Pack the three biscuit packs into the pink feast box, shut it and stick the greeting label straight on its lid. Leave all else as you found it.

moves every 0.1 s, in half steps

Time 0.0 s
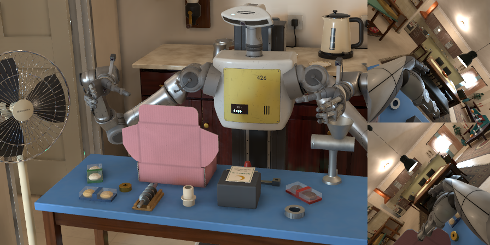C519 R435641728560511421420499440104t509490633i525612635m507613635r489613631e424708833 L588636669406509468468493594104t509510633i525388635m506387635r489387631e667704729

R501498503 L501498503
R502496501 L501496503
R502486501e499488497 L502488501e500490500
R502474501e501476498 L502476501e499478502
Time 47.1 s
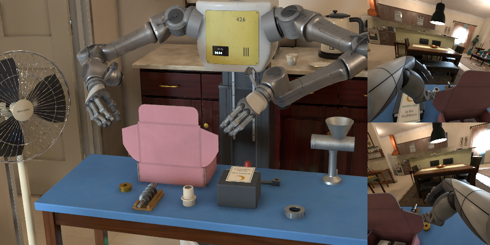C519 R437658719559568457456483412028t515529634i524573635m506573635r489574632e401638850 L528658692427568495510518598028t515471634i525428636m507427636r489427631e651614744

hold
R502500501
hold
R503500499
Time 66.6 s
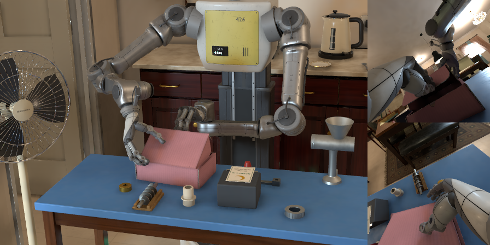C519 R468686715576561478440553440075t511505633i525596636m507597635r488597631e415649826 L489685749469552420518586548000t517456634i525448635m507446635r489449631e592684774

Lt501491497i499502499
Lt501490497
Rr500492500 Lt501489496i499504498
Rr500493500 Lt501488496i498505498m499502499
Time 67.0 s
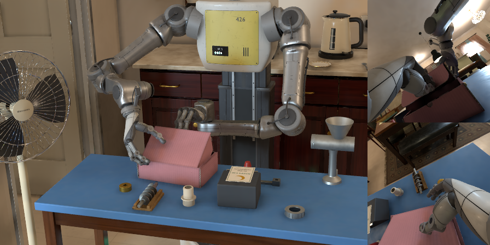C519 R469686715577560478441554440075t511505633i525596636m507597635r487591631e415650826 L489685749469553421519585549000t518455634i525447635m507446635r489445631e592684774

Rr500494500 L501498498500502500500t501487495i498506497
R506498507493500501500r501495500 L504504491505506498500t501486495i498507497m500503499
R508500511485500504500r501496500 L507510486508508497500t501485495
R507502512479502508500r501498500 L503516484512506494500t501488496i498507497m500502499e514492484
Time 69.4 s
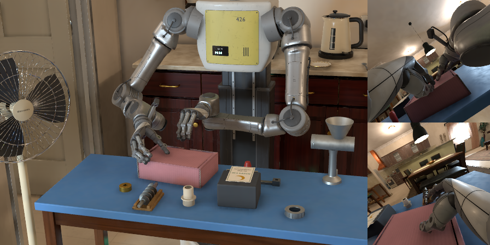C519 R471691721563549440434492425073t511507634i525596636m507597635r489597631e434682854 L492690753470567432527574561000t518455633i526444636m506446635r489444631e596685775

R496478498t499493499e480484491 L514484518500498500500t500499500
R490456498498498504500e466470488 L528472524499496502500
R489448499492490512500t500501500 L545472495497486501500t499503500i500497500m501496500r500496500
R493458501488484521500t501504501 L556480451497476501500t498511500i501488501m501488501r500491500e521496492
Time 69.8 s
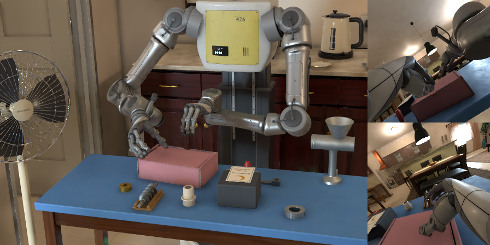C519 R469684720563550440437488423079t511501633i525596636m507597635r489597631e428677853 L497685755473566430524575562000t518456633i526444636m506445635r489444631e598686776

R494472499485480526500 L563488424496472500500t497516501i500484501m500486500r500486500e526492483
R496482498485480526500i500499500m500498500r500498500 L563488415496472500500i500486500m500487500r500491500e527488480
R498488499484478528500t501505500i500496500m500495500r500495500 L563486415496474498500i499493499r500492500e529486481
R499490502484478528500t501507500i500492500m500492500r500491500 L564486417498474499500e527484480
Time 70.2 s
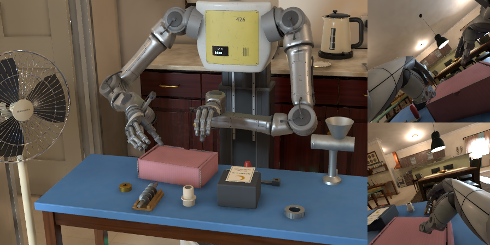C519 R468681720561556444453469418073t511506634i525595636m507595635r489595631e421670852 L510683737487565425512576564026t515471634i526428636m506430635r489431631e604684772

R499490502484478528500t502510500i500490500m500490500r500490500 L565490418498474499500e529486481
R501490503485480526500t502511500i500489500m500489500r500489500 L565494418496474500500t500499500i499501500m500499500e530486483
R499492502485480526500t502510500i500489500m500489500r500489500 L569504420496474500500e533488487
R499492502485478526500t502510500i500489500m500489500r500489500 L570514422496476500500i500501500e533490491
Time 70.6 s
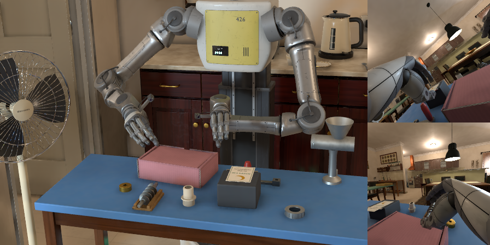C519 R467679720557562446473452416047t513518634i525582636m507582635r489582631e417665851 L524682720501564423500577564027t515471634i525428636m507428635r489428631e611681769

R501494503484478528500t502509500i500489500m500489500r500489500 L568524426496478500500e532492493
R501494503484480528500t502509500i500489500m500489500r500489500 L562530430496480503500e527492495
R501494503485480526500t502510500i500494500m500495500r500495500 L545528442497486501500
R499494502485478526500t501509500i500495500m500495500r500496500 L528522456
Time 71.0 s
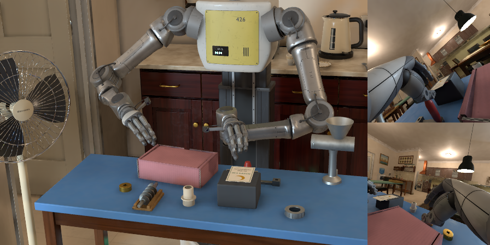C519 R467679720552567447497440420023t515529634i525569636m507569636r489569631e413660849 L537688705511562422491578561026t515470634i525429636m507428635r489428631e617679768

R499494502485478526500t500508498i499493498m500496499 L514512476500498500500
R501494503486478529500t500499500i500498500m500498500
R501494503485478526500t500500501m500499500
R501496503485480526500t500505499i500498499m500498499
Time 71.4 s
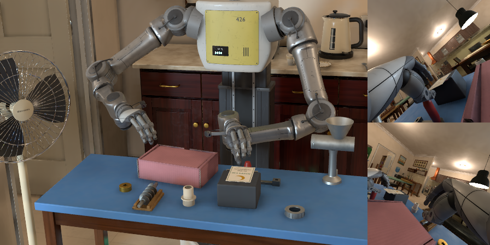C519 R466678721547571448522433429016t516533634i525566635m507566635r489567631e410654846 L539690702512562423490578561026t515470634i525429636m507428635r489428631e617679768

R502496501485480526500t502519494i499490496m500494498
R502496501488482525500t500500501i500501500m500501500
R501496503491486518500t499494502m500502501
R501496503494490513500 L502498501
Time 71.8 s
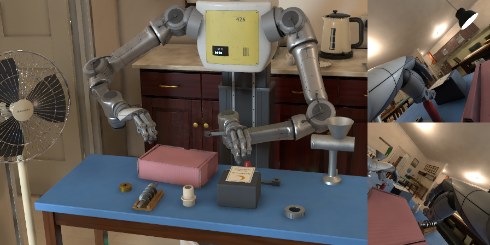C519 R466678721541574447542433439009t517539634i525564635m507565635r489567631e408650843 L539690702512562423490578561026t515470634i525429636m507428635r489428631e617679768

hold
R502498501499498502500
L502498501
hold
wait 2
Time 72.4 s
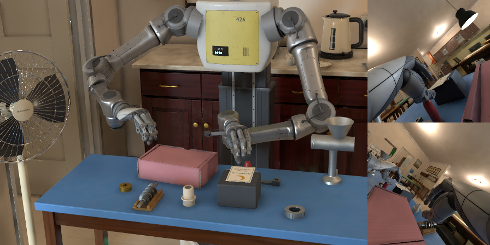C519 R466678721540574447545433441015t516535634i525566635m507566635r489567631e408649843 L539690702512562422491578561026t515470634i525429636m507428635r489428631e617679768

R504496502
R505496503
hold
hold
hold
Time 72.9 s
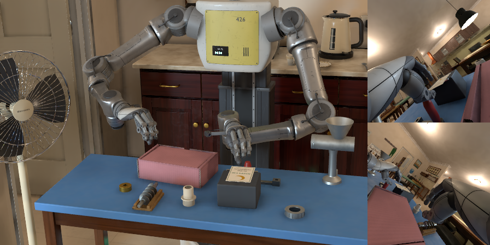C519 R466678721540574447545433441015t516535634i525566635m507566635r489567631e408649843 L539690702512562422491578561026t515470634i525429636m507428635r489428631e617679768

L503506488
L506512474497498501500
L506512468
L506510468
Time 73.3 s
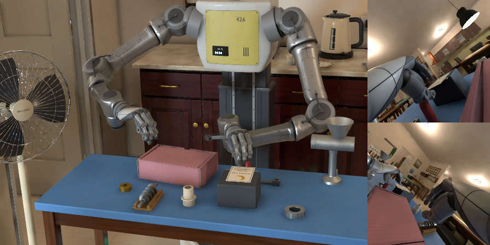C519 R466678721540574447545433441015t516535634i525566635m507566635r489567631e408649843 L539692697513561422490579560026t515470634i525429636m507428635r489428631e617678767

R502498501 L507508470
L507506477
L504502486
L503498495e500492491
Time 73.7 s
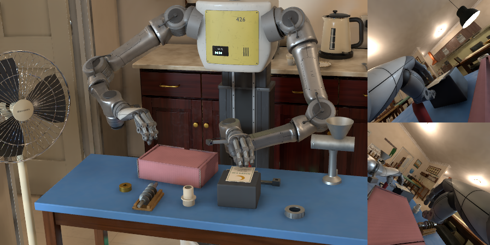C519 R466678721540574447545433441015t516535634i525566635m507566635r489567631e408649843 L540693692513561422490579560026t515470634i525429636m507428635r489428631e617678766

hold
Lt500499500i500503500m500501500r500502500
Lt501495500i500506500m500505500r500505500
Li500506500r500505500
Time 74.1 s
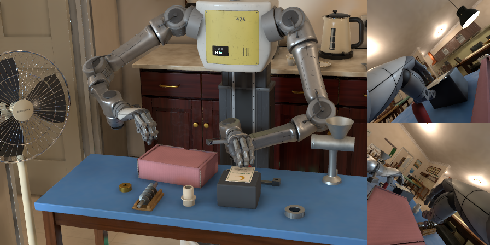C519 R466678721540574447545433441015t516535634i525566635m507566635r489567631e408649843 L540693692513561422490579560023t515469634i525431636m507430635r489430631e617677765

Lt501496500i500506499m500505500r500505500
Lt501496500i500506499m500505500r500505500
Li500506500m500505500r500505500
Lt501496500m500505500r500505500
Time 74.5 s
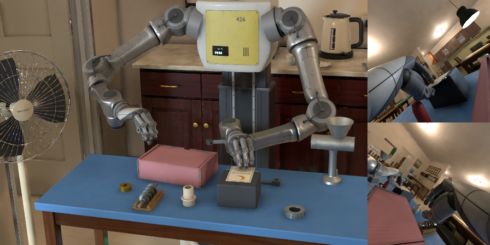C519 R466678721540574447545433441015t516535634i525566635m507566635r489567631e408649843 L540693692513561422490579560010t516464634i525439635m507436635r489437631e617677765

Lt501496500i500504500m500505500r500505500
Li500505500m500505500r500505500
Lt501496500i500501500m500505500r500505500
Lt501495500m500500499
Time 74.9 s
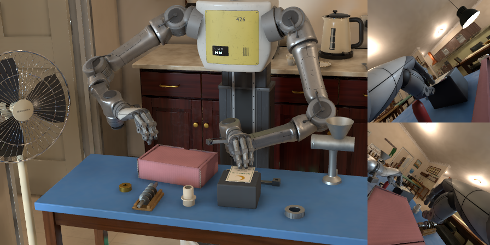C519 R466678721540574447545433441015t516535634i525566635m507566635r489567631e408649843 L540693692513561422490579560006t516462635i526441636m507440636r489443632e617677765

Lt501495499i499504499m500501499r500504500
Lt501491497i498507498m500503498r500504500
Lt501491497i498508498r500503499
L503496499t501490497i499507498r500503499
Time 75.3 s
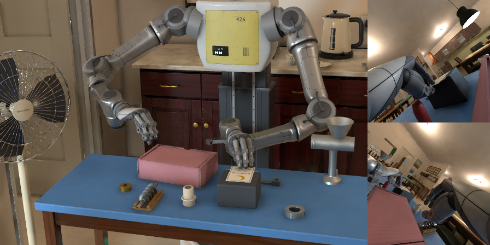C519 R466678721540574447545433441015t516535634i525566635m507566635r489567631e408649843 L540693692513561422490579560004t516462635i525443636m507441635r489445632e617677765

L501482498t501490497
L501462494t501490497
L501442489t501490497m500502499r500504498
L498426490t500492498i499502499m500502500r500505498e499476473
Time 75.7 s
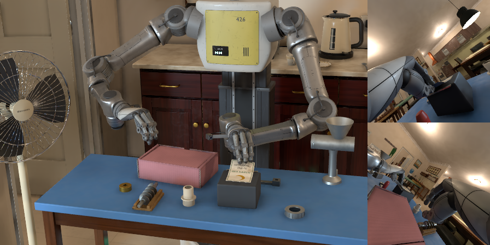C519 R466678721541574447545433441015t516535634i525566635m507566635r489567631e408649843 L540686691513561422490579560000t517458634i525446635m507443634r489447631e617675763

L488414497501502498500t500494498r500501499e491472467
L475406510500506496500t499494498e481472469
L453428533499510493500t499494498i499504498e466484479
L434456555498512490500t499494498e451496488
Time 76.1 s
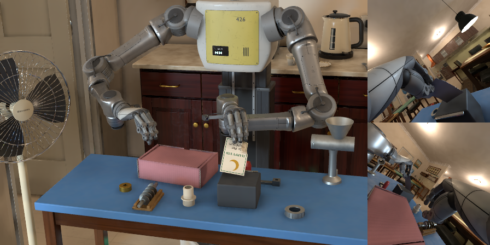C519 R466678721540574447545433441015t516535634i525566635m507566635r489567631e408649843 L534669693511561422495579561000t517457634i525445635m507443635r489448631e614670757

L422476567497514488500t499494498m499503498e440502496
L420484571497514488500t499495498e438504500
L420492571497514488500t499495498e435504502
L419496568499514488500t498494498m500502499e433504506
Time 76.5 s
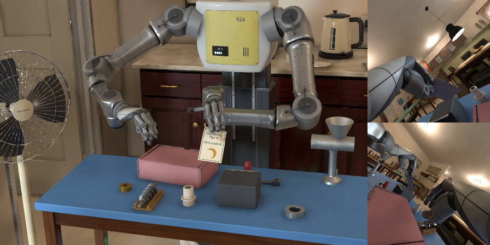C519 R466678721541574447545433441015t516535634i525566635m507566635r489567631e408649843 L517666707509559420508580559000t517458634i524445635m506444634r489448631e601671757

L418498565498514490500t498494498i500503499e430506513
L416504564498514490500t498494498e429522533
L417508558500512491500t498494498e429522537
L420510553500512491500t498495498e433510528
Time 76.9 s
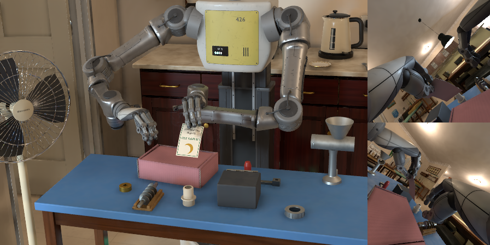C519 R466678721541574447545433441015t516535634i525566635m507566635r489567631e408649843 L499667720506557418520580557000t517458633i525445635m506444634r489448631e586674763

L436510541499510493500t498495499e448500517
L455508530499508497500t497495499e464500512
L479504517t497495499
Lt497494498m500503499
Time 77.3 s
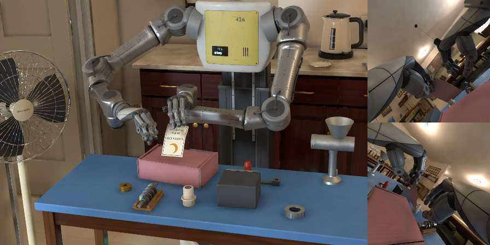C519 R466678721541574447545433441015t516535634i525566635m507566635r489567631e408649843 L488668726504556418525579556000t517458634i525445635m506444634r489448631e578674765

Lt497494498
Lt497494498
L502500501t497494498m500503498
L502518501500502500500t497494498
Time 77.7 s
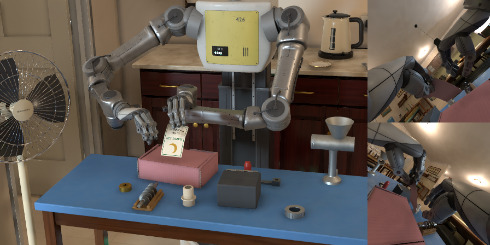C519 R466678721540574447545433441015t516535634i525566635m507566635r489567631e408649843 L488669726503557418525579556000t517458634i525445635m507444635r489448631e578675765

L503536504502504501500t497494498
L507542512502504501500t497494498
R508498502 L512538521t497494498
R528504502 L514536527t497494498
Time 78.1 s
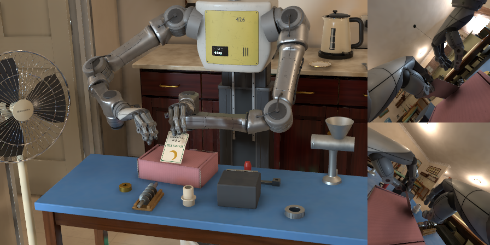C519 R466678721540574447545433441015t516535634i525566635m507566635r489567631e408649843 L489677728501557418526579556000t517458634i525445635m507444634r489448631e581678768

R555510502 L514534527t497494498e509512513
R577514501 L514536522t497494498e510510511
R587516499 L511538519t497494498e509512513
R574526502 L510538516t497494498e507512514
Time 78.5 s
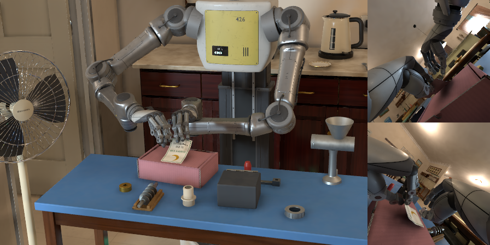C519 R478681721540574447545433441015t516535634i525566635m507566635r489567631e412654839 L491684732501557418526579556000t517458634i525445635m507444634r489448631e583681771

R555536506 L507534512t498496499i499503500
R526554510 L504520506t499499500i500501500m500501500
R506564512 L502504501t500501500i500500499m500499500
R498544508 L501494498i500499499r500499500
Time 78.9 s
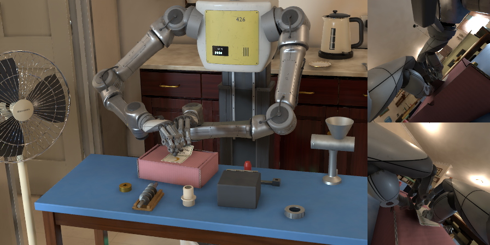C519 R487691722541574446545433441009t517541633i525566635m507566635r489567631e418663840 L492690734501557418526579556000t517459634i525445635m507444634r489447631e584682773

R500522504 L499492497i500498500m500498500
Rt497486504 L500494496t500500499i500497500m500498500r500498500
Rt497483505 L501494498t500502499i500496500m500496500r500496500
Rt496480505 L505496504t499507499i500491500m500493500r500491500
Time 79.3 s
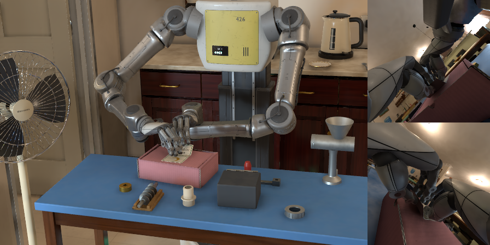C519 R486692723541574446545433441003t518547630i525566635m507566635r489567631e419664841 L491689734501557418526579556003t517461634i525443635m507442634r489445631e583682773

Rt496478505 L506496512t499507500m500493501r500491500
Rt495475506 L507496512t499505500m500495501r500491501
Rt495473506 L507494512
Rt495471506 Lt500501500
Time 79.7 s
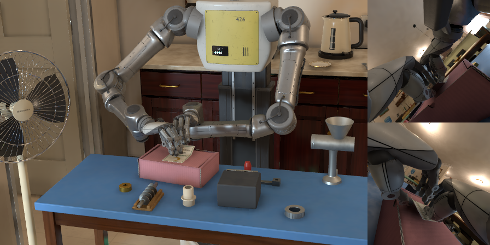C519 R487692723541574447545433441004t518546631i525566635m507566635r489567631e419664841 L492689735501557418526579556018t515469634i525435635m507435635r489435631e584682773

Rt494469506 L506496510i500499500m500499500
Rt494467505 L506496512
Rt494465505
Rt494464504 L505494509t500499499
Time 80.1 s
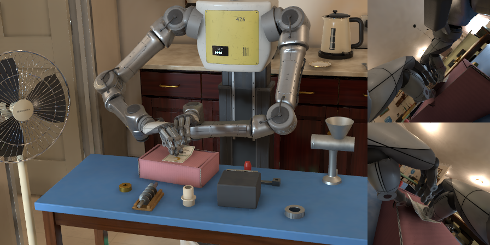C519 R487692723541574447545432441005t518544632i525566635m507566635r489567631e419664841 L492689735501557418526579556019t515469634i525434635m507434635r489434631e584683774

Rt493462504 L505494509
Rt493461504 L505494509
Rt493460504 L505494509t500499500
Rt493459504
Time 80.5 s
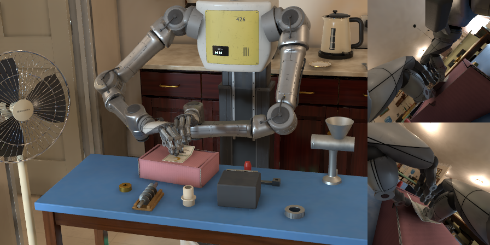C519 R487692723541574446545432441007t518543632i525566635m507566635r489567631e419664841 L493689736501557418526579556018t516468634i525434635m507434635r489434631e584683774

hold
Rt493458503
L502496505
L503496508
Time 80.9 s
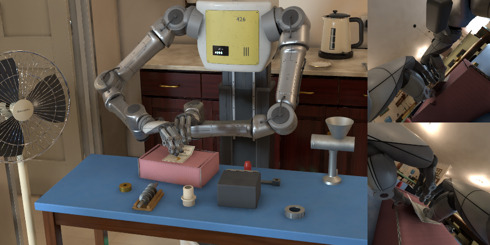C519 R487691723541574446545432442008t517542632i525566635m507566635r489567631e419664841 L493689736501557418526579556017t516467634i525434635m507434635r489434631e584683774

L512496521502502501500t500499500
R497514501 L520498536503504504500t500499500
R497484501 L531502546508510506500t500498500e539512507
R496454498 L535510548515518511500e558510503
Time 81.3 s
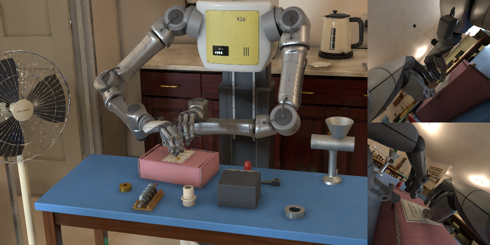C519 R487690722541574446545432441015t516535634i525566635m507566635r489567631e418663840 L496688743497560420526578557016t516466634i525434635m507434635r489434631e589685776

R497452488 L531522537518524513500e569508499
R498466477t497482499 L524534525520524514500e569504499
R495478469t500499500 L515538510518522513500e561498493
R492486465t504524500 L507540499516520512500e551494491
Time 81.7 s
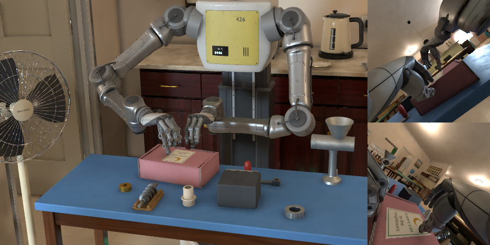C519 R486682718540574447545433441046t511503635i525566635m507566635r489567631e415656835 L500695749478569431529572562015t516465634i525434635m507434635r489434631e603686776

R489494466t505530499 L501536489511514510500e532492489
R488504470500502500500t504525498 L496524485506508507500
R492518480t502513498 L498512490
R498534495
